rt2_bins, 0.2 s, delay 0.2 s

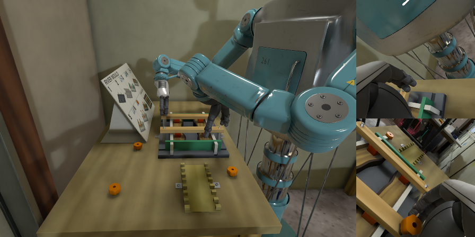R 428 -277 96, 0 0 -100, 25 97 0, 27, tips 15 26 124, 22 69 125, 4 68 125. L 327 20 143, 0 0 -100, 86 51 0, 96, tips 15 9 124, 22 -103 125, 4 -103 126. Base. Camera 619 518 431, -28 -87 -41, -95 30 2

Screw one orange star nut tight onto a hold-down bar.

0 128 128 128 128 128 69 226 128 129 127 127 127 127 128 128 128 128 128 128 128 128 128 0 128 128 128 128 128 128 128 128 128 128 128 128
